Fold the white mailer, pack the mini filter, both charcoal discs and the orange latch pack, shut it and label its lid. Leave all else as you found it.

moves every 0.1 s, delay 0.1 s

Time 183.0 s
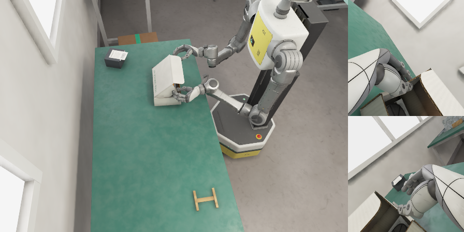C556 R507784559423532445439490579037t514524634i525577636m507578635r489578632e618807621 L504788485405511530530500595000t517460634i524444635m507443635r489446630e632809459

R487471506519485487500t498490499i500510499m500510500r500511500e441478537 Lt498485495
R485467497520484487500t498489500i500511500m500511500r500511500e429473527 Lt498485495
R485467489520484487500t498489500i500511500m500511500r500511500e424469516 Lt498485495
R487469483520485487500e423464505 Lt498485495
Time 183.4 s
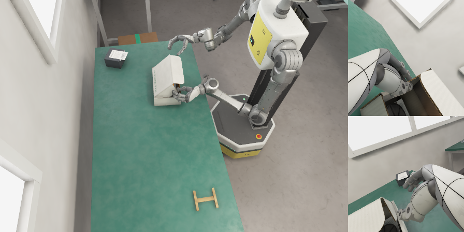C556 R501772559445561443420483558063t512511634i525591636m507591635r489591632e590796633 L504788485405511530530500595000t517460634i524444635m507444635r489446630e632809459

R489473476520485488500 Lt498485495
R492478470520484488500 Lt498485495
R494484465520484487500 Lt498486495
R496490463519485487500 Lt498485495
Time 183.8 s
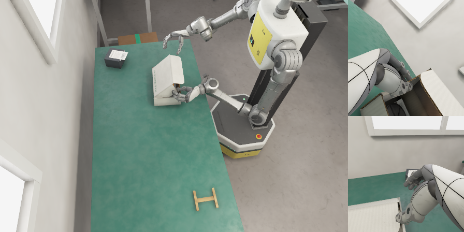C556 R498764547471584455407485533071t511508634i525595636m507594636r489595632e561780626 L504788485405511530530500595000t517460634i524444635m507444635r489446630e632809459

R498496462519485487500e454466468 Lt498485495
R500501461519484487500e460467467 Lt498485495
R500503460519484487500e464464467 Lt498485495
R500505460519485488500e464455470 Lt498485495
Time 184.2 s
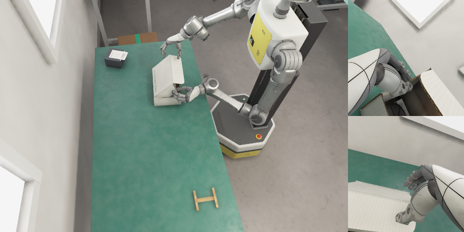C556 R499765531497598478400499508071t511508634i525595636m507595636r489595632e543765612 L504788485405511530530500595000t517460634i524444635m507444635r489446630e632809459

R501505461518485488500e466449472 Lt498485495
R501507467515487489500t500501500i500498500m500497500r500498500e473452476 Lt498485495i499508497
R501513481508493494500i500499500m500499500r500497500e486470491 Lt497485495
R501518495t500506500i500496500m500498500e496488505 Lt497485495
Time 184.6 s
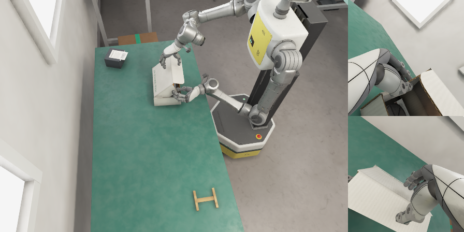C556 R500769518513599502401513492069t512508634i525593635m507593636r489594632e531746602 L504788485405511530530500595000t517460634i525444635m507444635r489446630e632809459

R501516501t500500499i500499500 Lt497485495
R501511501t500501500i500499500m500498500 Lt497485495
R500506501t500499500m500499500 Lt497485495
Lt497485495
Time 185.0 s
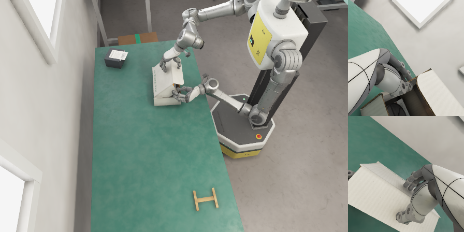C556 R499774518513599501401513491066t512509634i525592635m507592636r489592632e532747604 L504788485405511530530500595000t517460634i525444635m507444635r489446630e632809459

R501500500 Lt497485495
Lt497485495
Lt498490497i499505498m499504498
Rt500501500 Lt500498499i500501499m500501499
Lt500501500i500499500m500499500r500499500
hold
Lt500501500i500499500m500499500r500498500
Li500499500m500499500r500498500
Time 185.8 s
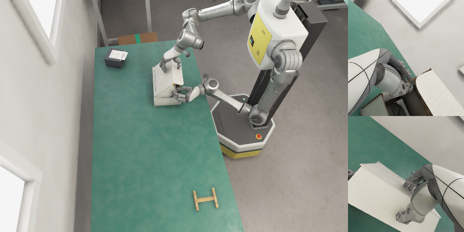C556 R499774518513599501401513492066t512510634i525592636m507592636r489592632e532747604 L504788485405511530530500595004t516462634i525442635m507442636r489445630e632809458

Lt499503500i500496500m500496500r500496500
Lt499506500i500490500m500490500r500491500
Lt499509500i500488501m500488500r500488501
Lt498511500i500487501m500487500r500484501
Li500491501m500491500
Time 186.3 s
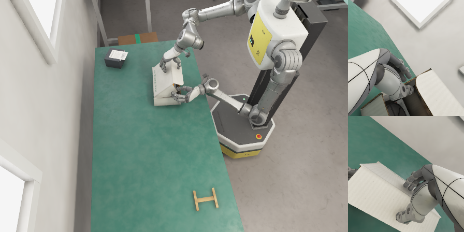C556 R499774518513599501401513492066t512510634i525592635m507592636r489592632e532747604 L504788485405511530530500595025t515471634i525430636m507429635r489432631e632809458

Lt499504500i500495500r500492500
Lt500500499
Lt500499500
L504499501
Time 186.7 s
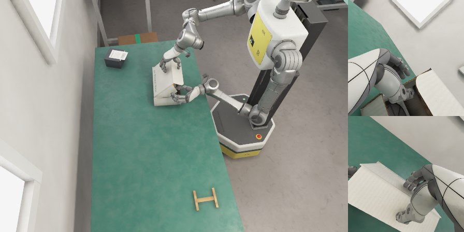C556 R499774518513599501401513492066t512510634i525592636m507592636r489592632e532747604 L504788485405511530530500595033t515474634i525425636m507424635r489424631e632809458

Rt500502500 L512498502
Rt500502499 L520497501
L525496497e520500493
R502501501500500503500t500500499i500498500m500497500r500498500 L524496494499502499500e519498485
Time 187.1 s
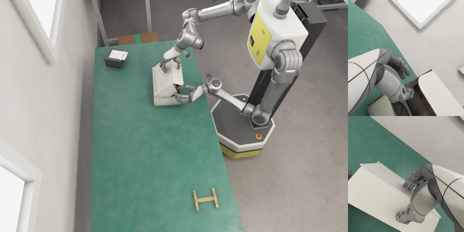C556 R499774518513599501401513492065t512510633i525592636m507592636r489592632e532747604 L511787485405511530530500595033t515474634i525425636m507424635r489424631e639809458

R505506501500500509500t500499501i500495500m500499500r500495500 L515497490497507496500
R508510501499500513500t500499501 L507497489494511493500
R506508501499500510500i500495500r500495500 L503498490493513492500
R503504501499500506500t500504500i500499500m500499499r500496500 L501499491493513491500
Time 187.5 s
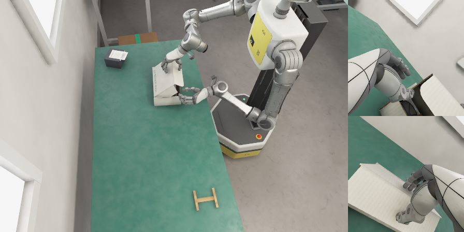C556 R501777519499600500400499492064t512509634i525588636m507591636r489587632e534751607 L516787481412522542544503590033t515474634i525425636m507424635r489424631e642805444

R502502501500500505500t501510500i500498500m500497500 L499500493493513491500
R502502501500500505500t501510500m500497500 L496501495492513491500e483477455
R501503501500500504500t500508500i500497500r500498500 L493502497492513491500e478474456
R501503501499500504500t500507499i500495499m500497499r500498500 L491503498493513491500e476472460
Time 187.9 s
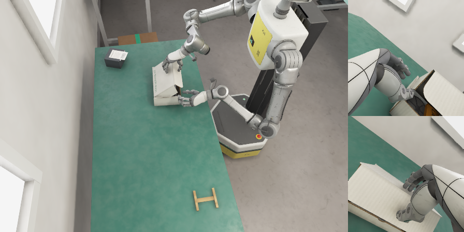C556 R501778519492600500401492492058t513514634i525587636m507588636r489584632e534752607 L514788479425538555561506579033t515474634i525425636m507424635r489424631e636796425

R501503501499500505500t500507499i500494499m500497499r500497500 L490504500493513491500e474470463
R501503501500500505500t500507500m500496500 L490504500493513491500
R501502501500500504500t500507500i500495500 L489504500492513491500
R501502501500500504500t499507499 L489504501492513491500
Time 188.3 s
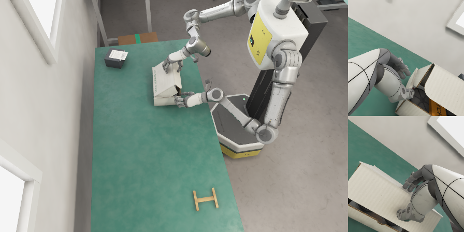C556 R501779519486599499401486492054t513515634i525585635m507586635r489582632e535753608 L511791479441551562574504567033t515474634i525425636m507424635r489424631e629786414

R501503501499500504500t499507499i499495500m500497500r500498500 L488504501493513491500
R501503501499500504500t499507499 L490504501494511492500
R501503501500500504500t499507500 L495506502496506495500
R501503501500500504500t499507500r500498500 L499508504498502498500
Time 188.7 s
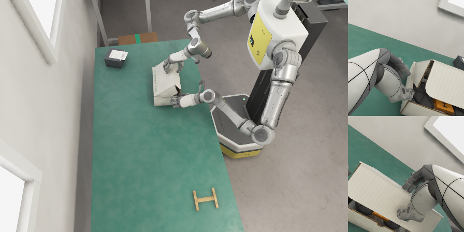C556 R501779519479598498403479492050t513517634i524583635m507584635r489580632e536754609 L507795480459564565585500553033t515474634i525425636m507424635r489424631e616772404

R501503501499500505500t499508500i500496500m500498500 L501507504
R501504501499500506500t499507499 L501506503
R501508501499500511500t498507499r500498499e503505503
R502511501499501515500t498505499i500497500e505508503 Lt500502500
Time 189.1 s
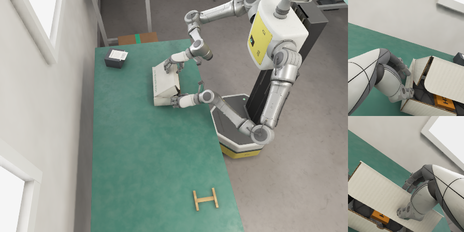C556 R501781519468595497406468492047t513519634i525581635m507582635r489579631e537756610 L507796481460564566585500552031t515472634i525425636m507424635r489424631e616773404

R503513502499501517500t498502500i500499500e506511503
R504515502499500517500t498501500i500501500r499500500 Lt499503500
R506516501499500514500t498500500m500501500
R506517501499500511500t499500500i500501500r500501501 Lt499504501
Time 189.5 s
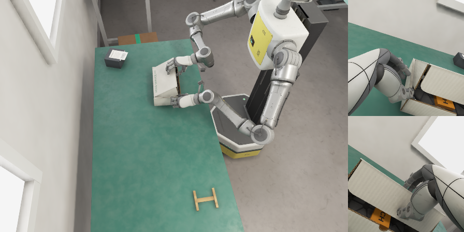C556 R502785519449586496414449493047t513519634i525581635m507582635r489578631e539759610 L507796481460564566585500552032t515473633i525425636m507424635r489424631e616773404

R507517501499500508500t499500500
R506515502499500506500t499500500
R503509501t499501500 L500504501
R501504501500500501500t500501500 Lt499504501
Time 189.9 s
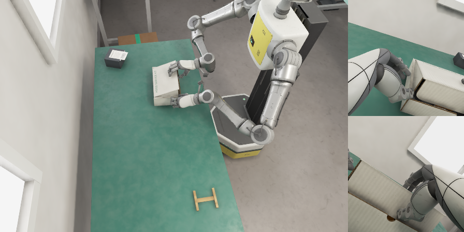C556 R504791519440580495420440494050t513516634i525582635m507583635r489580632e542765610 L507796481460564566585499552032t515473634i525425636m507424635r489424631e616772404

Rt500502500
Rt499503500
R499500501500500499500t499503500 Lt499505501
R501501502501500494500t500501500r500499500e498496502
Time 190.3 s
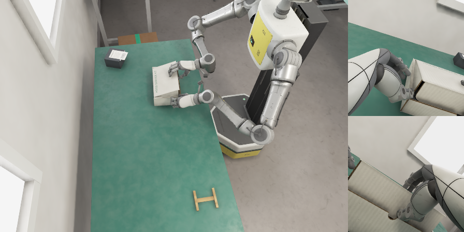C556 R504791519440580495420440494051t513515634i525583635m507583635r489580632e542765610 L507796481460564566585499552033t515473634i525425636m507424635r489424631e616772404

R504502503501500489500t500499500i500501500m500501500r500501500 L500504501
R505502504501500487500 L500502500
R506503504501500487500t500499500i500501500m500501500r500501500 L501498498
R507507503501500487500r500501500e500499502 L501493496
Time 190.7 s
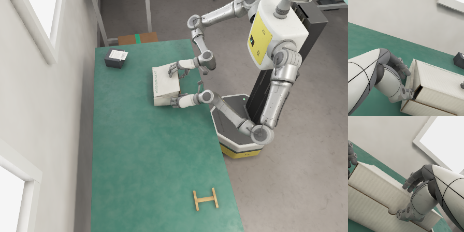C556 R507793520455589497411455493055t513515634i525585636m507586636r489582632e542765611 L507796480460564566585499552035t514475635i525425636m507424635r489424631e616772404

R508511502501500487500t499496500i500503500m500502500r500503500e500500501 L501489495
R508514501500500490500t500498500r500503500e502503501 L501491497t500498500
R506515501500500494500t500498500 Lt501497500
R504513501m500498499 Lt501497499
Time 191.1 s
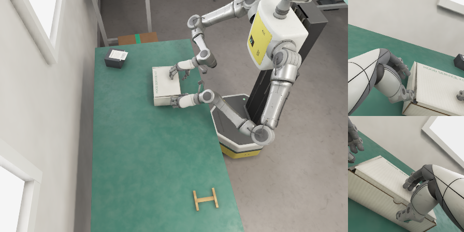C556 R510798521468595497406468492061t512512634i525588636m507591636r489584632e543765612 L507793478460564565585500553036t514477635i525425636m507424635r489424631e616770402

R502510501m500497499
R501506501m500496499 L501499501
Ri500499500m500495500
Rm500494500
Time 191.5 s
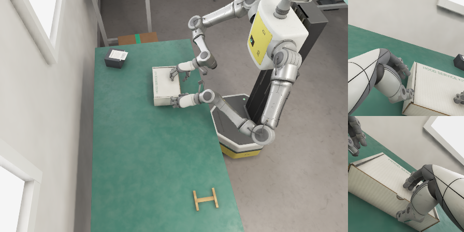C556 R510800521468595497406468492063t512512634i525589635m507592635r489585632e544767612 L507793479460564565585500553034t514474634i525425636m507424635r489424631e616770402

Rm500493500
Ri500498500m500492500
hold
R500500501m499491500 L501494501
R500492501i500498500 L501486501e494490495
R498477501m499491500 L501485501
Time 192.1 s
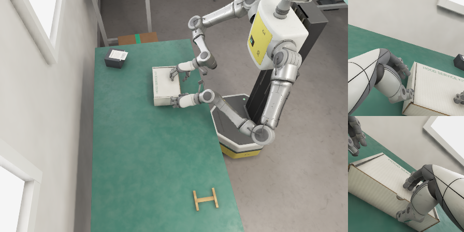C556 R510800521468595497406468492060t512512634i525587635m507589635r489585632e543766612 L507792478460564565585500553034t514474634i525425636m507424635r489424631e615768401

R494459501r500499499e487481497 L501491501
R487463506500501501500t501504500i500496500m500497500r500495499e488479502
R479481513500502503500t501507500i500493500m500496500r500495500e494485510
R470494521500504504500t502510500i500490500m500495500r500495500e499490518
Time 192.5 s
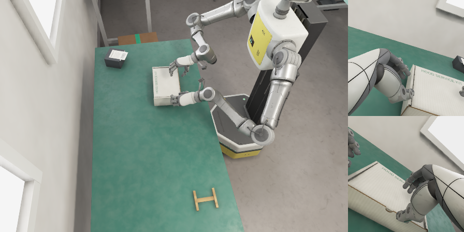C556 R507788521468595498405468492055t512512634i525586635m506582635r489583631e540760612 L507789478460564565585500553034t514474634i525425636m507424635r489424631e614767401

R463497526500505505500t502511500i500495500m500495500r500495500e500490521
R460497529500505506500t501505500i500496500e501490522
R460497530500504507500t501504500i500498500e502490521
R460497529500504507500t500503499i500497500m500499500e502490519
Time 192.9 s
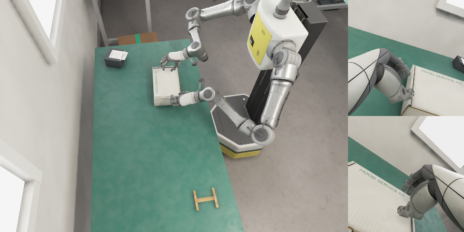C556 R489786533461592501408461499036t514524634i525577635m506576635r489576631e540755623 L507789479460564565585500553034t514474634i525425636m507424635r489424631e614767401

R459497529499505506500t501510498i499494499m500497499e502491515
R459497529499505506500t500502500i500499500m501500500e502493513
R459497529500505507500t500499500i500501500m500501500e501493510
R459497529501505507500t499496501e500494507
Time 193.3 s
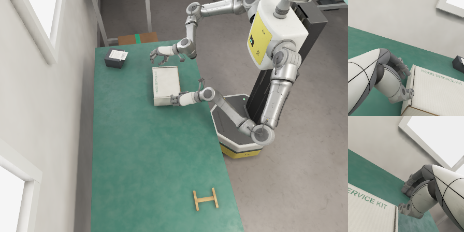C556 R470785545453588503412453506028t515529634i525573635m507574635r489576631e540751629 L507789479460564565585500553034t514474634i525425636m507424635r489424631e615767401

R459497529501505507500e500495505
R460497528501504506500i500501500e499496502
R459497528501505507500e498496500
R460497528500505507500e497496497
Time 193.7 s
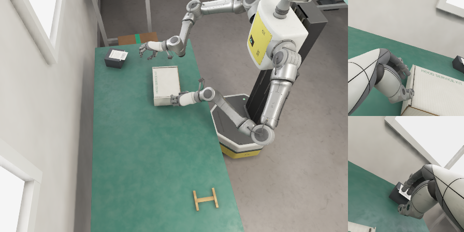C556 R451784558446584508417445511033t514526634i525575635m506576635r489576631e540748630 L507789479460564565585500553034t514474634i525425636m507424635r489424631e615767401

R461496527500504506500
R466496524500504506500
R474498519501503505500
R484498511501502503500
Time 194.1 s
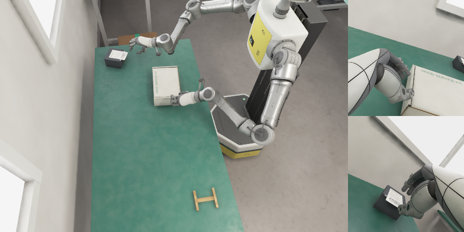C556 R435783569440579513423439516033t514526634i525576635m506576635r489576631e539748629 L507789479460564565585500553034t514474634i525425636m507424635r489424631e615767401

R494499504
hold
hold
R501499500
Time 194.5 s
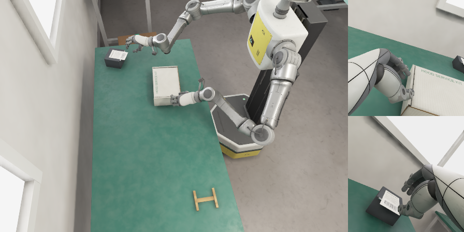C556 R432782571439578514424437516033t514526634i525576635m506576635r489576631e539748628 L507789479460564565585500553034t514474634i525425636m507424635r489424631e615767401

hold
hold
R501498501
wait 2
R501501501500500501500
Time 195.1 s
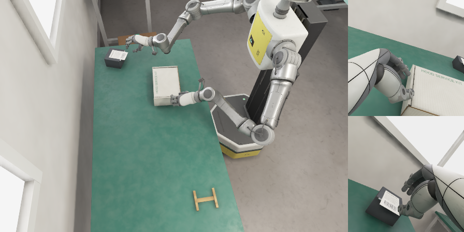C556 R432782571439578514424437516033t514526634i525576635m506576635r489576631e539748628 L507789479460564565585500553034t514474634i525425636m507424635r489424631e615767401

R499512501501500506500
R496525500502500511500e503519486
R494530501503501514500e503522481
R493528502503500514500e503522478
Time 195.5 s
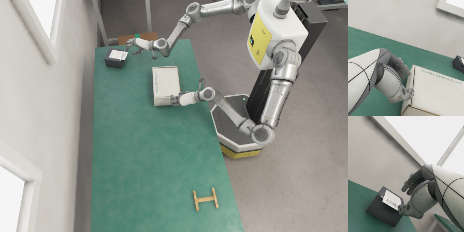C556 R430789571431570515431429515034t514526634i525576635m506576635r489576631e539752626 L507789479460564565585500553034t514474634i525425636m507424635r489424631e615767401

R492524503502500512500e502519477
R490519503502500509500
R488513503501500505500
R486506504
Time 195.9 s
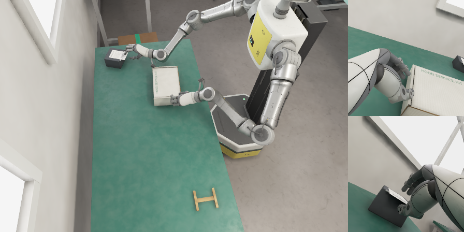C556 R424799572420558518444418513034t514526634i525576635m506576635r489576631e540760615 L507789479460564565585500553034t514474634i525425636m507424635r489424631e615767401

R487502504
R490501504
R495500503501500501500
hold
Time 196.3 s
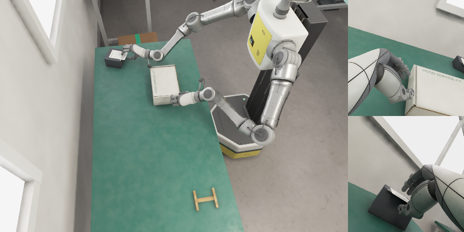C556 R419800573421559517443419513034t514526634i525576635m506576635r489576631e539760611 L507789478460564565585500553034t514474634i525425636m507424635r489424631e615767401

hold
R501499501t500502500i500499500m500499500r500499500
Rt501505500i500496500m500496500r500495500
Rt501505500
Rt501505500i500496500m500495500r500495500
Rt501504500i500496500m500495500r500495500
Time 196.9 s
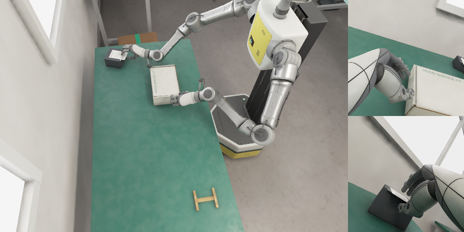C556 R419800573421559518443419513025t515530634i525572635m506572635r489571631e539760611 L507789479460564565585500553034t514474634i525425636m507424635r489424631e615767401

Rt501504500i500496500r500495500
Rt501504500i500496500m500495500r500495500
Rt501504500i500496500m500495500r500495500
Rt501504500i500496500m500495500r500495500
